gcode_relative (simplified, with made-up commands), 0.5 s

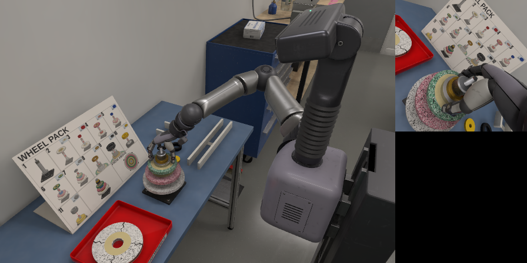R 499 -41 147, -5 17 -98, 97 24 -1, 64, tips 13 1 104, 19 77 105, 5 77 105, -9 35 52. Base. Camera 38 558 806, 38 -71 -59, -88 -47 0

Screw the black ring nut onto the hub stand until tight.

G91 G1 X1.9 Y-4.1 Z55.7 A-0.2 B-0.1 C0.7 S62.6
M100 (ring) 0.0 -0.4 1.4
